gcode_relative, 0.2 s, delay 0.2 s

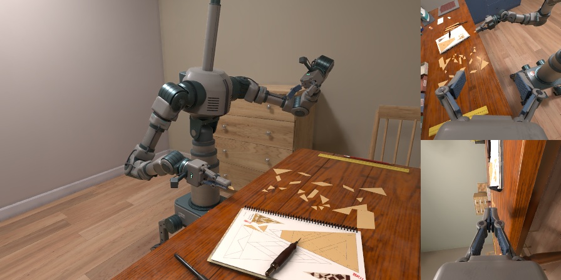R 489 -401 44, 99 9 -11, -11 -1 -99, 0. L 468 89 253, -11 -84 -53, -93 27 -23, 96. Camera 959 -952 395, -66 70 -28, 73 68 -3

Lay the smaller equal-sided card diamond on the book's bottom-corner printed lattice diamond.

T1 G91 G1 X36.2 Y-25.4 Z7.4 A-0.5 B6.0 C0.2 S0.0
T2 G91 G1 X0.2 Y-0.5 Z0.0
